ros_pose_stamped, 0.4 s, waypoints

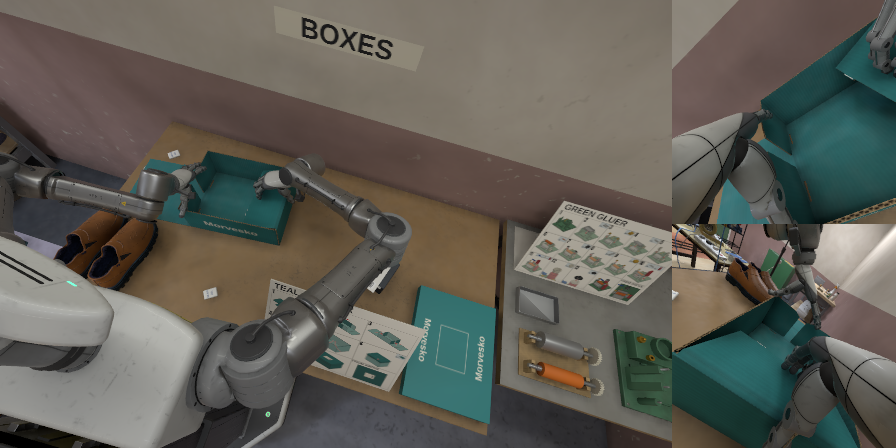R 611 -50 113, -1 6 -100, -3 100 6, 98, tips 9 -12 133, 25 102 135, 7 104 135, -11 101 132. L 542 215 115, -6 1 -100, -98 -17 5, 104, tips 6 39 115, 29 -155 104, 4 -170 104, -19 -156 105. Base. Camera 86 -316 1062, 46 3 -89, 23 -97 9
right_pose: {position: {x: 0.6112, y: -0.0496, z: 0.1129}, orientation: {x: 0.017, y: -0.999, z: -0.031, w: 0.004}}
right_gripper: {position: 0.0984}
right_thumb: {thumb_x: 0.0086, thumb_y: -0.0115, thumb_z: 0.1325}
right_index: {index_x: 0.0250, index_y: 0.1018, index_z: 0.1352}
right_middle: {middle_x: 0.0065, middle_y: 0.1042, middle_z: 0.1350}
right_ring: {ring_x: -0.0110, ring_y: 0.1006, ring_z: 0.1316}
left_pose: {position: {x: 0.5419, y: 0.2149, z: 0.1147}, orientation: {x: 0.763, y: -0.645, z: -0.025, w: 0.014}}
left_gripper: {position: 0.1037}
left_thumb: {thumb_x: 0.0057, thumb_y: 0.0391, thumb_z: 0.1151}
left_index: {index_x: 0.0289, index_y: -0.1551, index_z: 0.1043}
left_middle: {middle_x: 0.0044, middle_y: -0.1698, middle_z: 0.1045}
left_ring: {ring_x: -0.0191, ring_y: -0.1565, ring_z: 0.1053}
base: {forward: 0.0000, left: 0.0000, turn_left: 0.000}

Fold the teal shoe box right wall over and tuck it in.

right_pose: {position: {x: 0.6124, y: -0.0543, z: 0.0989}, orientation: {x: 0.019, y: -0.999, z: 0.038, w: 0.002}}
right_gripper: {position: 0.0318}
right_thumb: {thumb_x: 0.0110, thumb_y: 0.0418, thumb_z: 0.1338}
right_index: {index_x: 0.0231, index_y: 0.0756, index_z: 0.1350}
right_middle: {middle_x: 0.0066, middle_y: 0.0904, middle_z: 0.1350}
right_ring: {ring_x: -0.0110, ring_y: 0.0977, ring_z: 0.1315}
left_pose: {position: {x: 0.5411, y: 0.2154, z: 0.1097}, orientation: {x: 0.762, y: -0.646, z: -0.035, w: 0.027}}
left_thumb: {thumb_x: 0.0057, thumb_y: 0.0395, thumb_z: 0.1148}
left_index: {index_x: 0.0288, index_y: -0.1548, index_z: 0.1045}
left_middle: {middle_x: 0.0054, middle_y: -0.1623, middle_z: 0.1133}
left_ring: {ring_x: -0.0190, ring_y: -0.1557, ring_z: 0.1058}
base: {forward: -0.0001, left: 0.0000, turn_left: 0.000}
